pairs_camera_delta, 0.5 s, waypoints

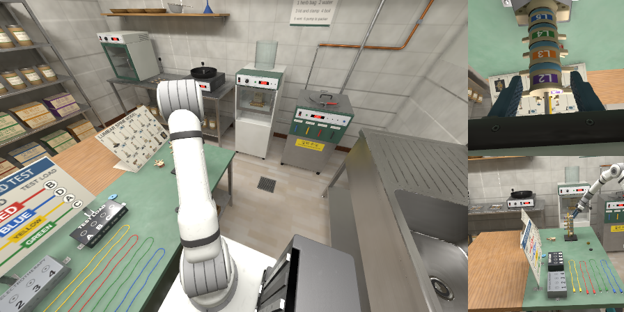R -307 -65 894, -54 45 71, -37 63 -68, 59. Base. Head -68 43. Camera 777, 0 -74 -68

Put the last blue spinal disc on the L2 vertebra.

position x=-10 y=+18 z=-71 rotation rx=-0.4 ry=-3.2 rz=-4.2 grip=-16 | base forward=+0 left=+0 turn_left=+0.0
